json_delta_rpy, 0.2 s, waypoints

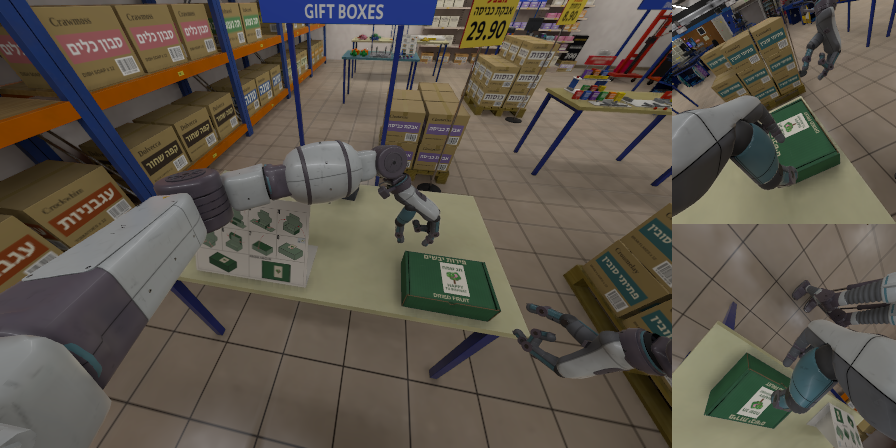R 433 -410 958, 81 31 -50, -58 23 -79, 30, tips 21 23 153, 22 93 155, 9 54 93. L 633 -156 993, -16 0 -99, 5 100 -1, 31, tips 22 -22 153, 22 -93 155, 9 -55 93. Base. Head 8 45. Camera 163 13 1500, 70 10 -71, 14 -99 0

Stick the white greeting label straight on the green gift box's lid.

{"right": {"position": {"x": 0.2, "y": -1.3, "z": -1.1}, "rotation": {"roll": 0.0, "pitch": 0.1, "yaw": 0.0}, "thumb": {"thumb_x": 0.1, "thumb_y": -0.3, "thumb_z": 0.0}, "index": {"index_x": -0.3, "index_y": -0.6, "index_z": -0.1}, "middle": {"middle_x": -0.1, "middle_y": 0.0, "middle_z": 0.1}}, "left": {"position": {"x": 0.4, "y": -1.7, "z": -1.3}, "rotation": {"roll": 0.3, "pitch": 0.3, "yaw": -0.1}, "thumb": {"thumb_x": 0.1, "thumb_y": -0.4, "thumb_z": -0.1}, "index": {"index_x": 0.1, "index_y": 0.3, "index_z": 0.0}, "middle": {"middle_x": 0.0, "middle_y": 0.0, "middle_z": 0.1}}, "base": {"forward": 0.0, "left": -0.1, "turn_left": 0.0}}
